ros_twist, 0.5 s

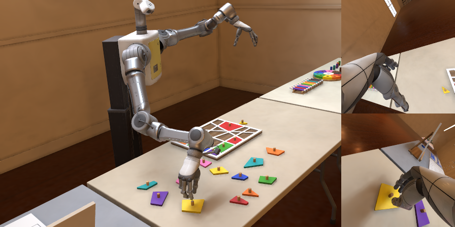R 468 -768 61, 0 1 -100, -32 -95 -1, 23, tips 15 31 134, 26 71 136, 6 70 135, -11 43 71. L 625 263 477, 0 0 -100, -100 0 0, 104, tips 9 10 133, 25 -112 135, 7 -113 135, -11 -113 131. Base. Camera 740 -1994 892, -25 90 -35, 97 24 -7

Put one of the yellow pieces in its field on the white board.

right_twist: {linear: {x: 0.001, y: -0.011, z: -0.010}, angular: {x: 0.00, y: 0.00, z: -0.02}}
right_gripper: {position: 0.023}
right_thumb: {thumb_x: 0.000, thumb_y: 0.000, thumb_z: 0.000}
right_index: {index_x: 0.000, index_y: 0.000, index_z: 0.000}
right_middle: {middle_x: 0.000, middle_y: 0.000, middle_z: 0.000}
right_ring: {ring_x: 0.000, ring_y: 0.000, ring_z: 0.000}
left_twist: {linear: {x: 0.000, y: 0.000, z: 0.000}, angular: {x: 0.00, y: 0.00, z: 0.00}}
left_gripper: {position: 0.104}
left_thumb: {thumb_x: 0.000, thumb_y: 0.000, thumb_z: 0.000}
left_index: {index_x: 0.000, index_y: 0.000, index_z: 0.000}
left_middle: {middle_x: 0.000, middle_y: 0.000, middle_z: 0.000}
left_ring: {ring_x: 0.000, ring_y: 0.000, ring_z: 0.000}
cmd_vel: {linear: {x: 0.000, y: 0.000}, angular: {z: 0.000}}
